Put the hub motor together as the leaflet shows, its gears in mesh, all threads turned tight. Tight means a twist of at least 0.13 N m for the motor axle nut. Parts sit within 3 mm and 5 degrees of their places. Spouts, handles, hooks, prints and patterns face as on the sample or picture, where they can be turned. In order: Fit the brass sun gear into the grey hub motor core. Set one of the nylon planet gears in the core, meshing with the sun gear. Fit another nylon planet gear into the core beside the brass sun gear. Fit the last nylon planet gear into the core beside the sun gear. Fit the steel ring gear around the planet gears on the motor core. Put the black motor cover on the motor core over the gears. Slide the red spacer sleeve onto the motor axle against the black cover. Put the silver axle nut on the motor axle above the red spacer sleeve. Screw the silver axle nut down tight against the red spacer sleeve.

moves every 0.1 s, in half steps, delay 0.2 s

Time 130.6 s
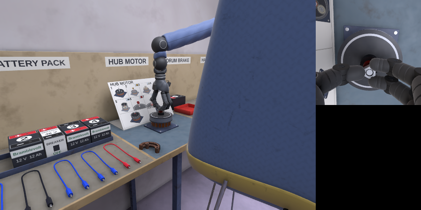C514 R505566494500600501560501420005t500483658i515511660m485511660e599443529

R501498498500600500500e504508501
R501498498500598500500
R501498498500596500500
R501498498500598500500e509508502
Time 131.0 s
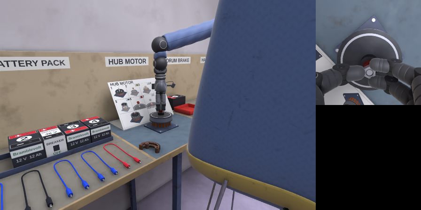C514 R506566494500600500491500400005t500483658i515511660m485511660e599444529

R501498496500598500500
R501498496500600500500e504506501
R501498496500598500500
R501498496500598500500
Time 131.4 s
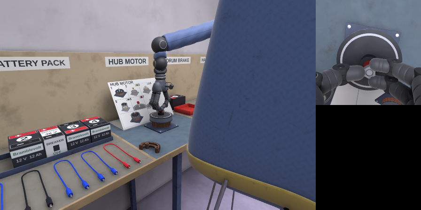C514 R506567494501600500427501432005t500483658i515511659m485510660e599445529

R501498496501598502500e508508500
R501498496501596502500
R501498496498596501500
R499498496498594501500e506508500
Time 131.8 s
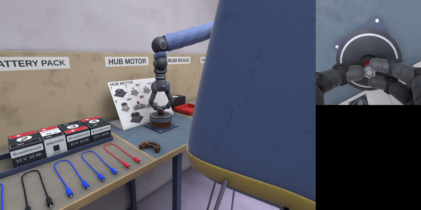C514 R506567494500600500400500498005t500483658i515511659m485511660e600447529

R499498496500594500500
R499498496500582500500t500504498i500496499m500496498
R499498496500550500500t500501500i500499500m500499500
R499498496501520502500t500499500i500501500m500501500
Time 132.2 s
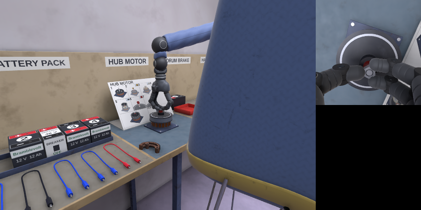C514 R506567494500600499422501563005t500483658i515511659m485511660e600448530

Rt500498500i500503500m500503500
R501500496500500500500t500497500i500504500m500504500
Rt500494500i500508500m500509500
Ri500509500m500509500
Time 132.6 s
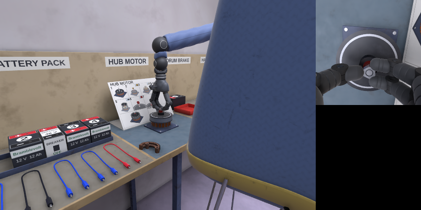C514 R506567494500600499433500574009t500481659i515512660m485513660e601449530

Rt500499500m500509500
R501496498i500503500m500506500
R501496498500486500500m500501500e504494499
R501496498500450500500i500499500m500498500
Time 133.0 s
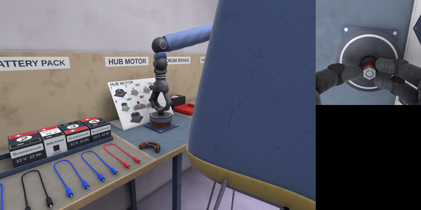C514 R506567493500600499433501574023t500477659i515521660m485522660e601449530

R500496500502420499500
R502496499502408499500e502496499
R502496499500406500500
R502496499500406500500
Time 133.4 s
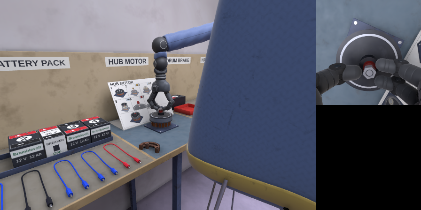C514 R506567494500600500408500540021t500478659i515521660m485521660e601448530

R500498500502406499500e500498500
R499498498502406499500
R499496498502404499500e498494499
R499498498500402500500
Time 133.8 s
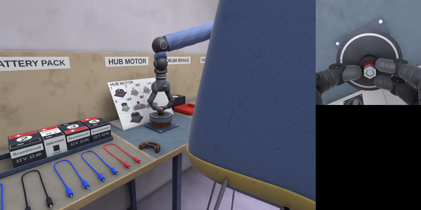C514 R506567494500600500404500471021t500478659i515520660m485521660e601447529

R499496498500404500500e504496499
R499496498502402499500
R499496498502402499500e498494499
R499498498502402499500
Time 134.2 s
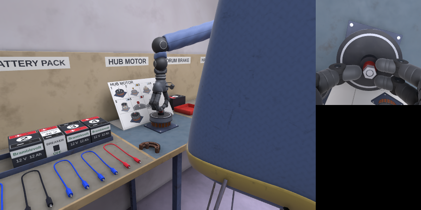C514 R506567494500600500448500415021t500478659i515520660m485521660e600446529

R498496499500402500500
R499496496499402498500e500496500
R499498496502402499500
R499498496502402499500e500496500
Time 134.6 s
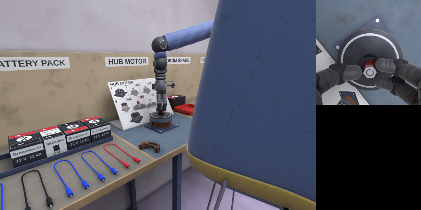C514 R505567495500600500518500402021t500478659i515520660m485521660e600445529

R499496496500402500500
R499494496500402500500e504496499
R501496496502402499500
R499496496502402499500e502494499
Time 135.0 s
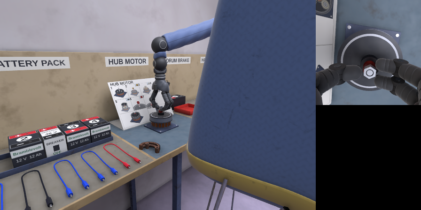C514 R505567494500600500580500439021t500478659i515520660m485521660e599443529

R501498496500402500500
R501498496500402500500e501494498
R501496496500402500500
R501496496502402499500
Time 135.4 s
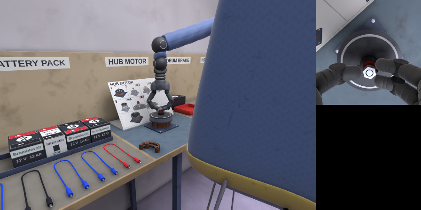C514 R505567494500600500600500508021t500478659i515520660m485521660e599442529

R501498496502404499500e504500501
R501498496500402500500
R501496498500402500500e506492498
R503496497500420500500t500505500i500495500m500495500
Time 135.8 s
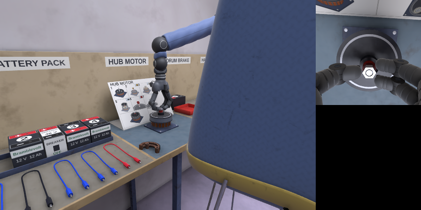C514 R505567494500600500569500573020t500478659i515520660m485521660e598440529

R501496496500452500500
R501496498500480500500m500495500
R499498498502494499500t500500499i500495500m500495500
Rt500498500i500495500m500495500
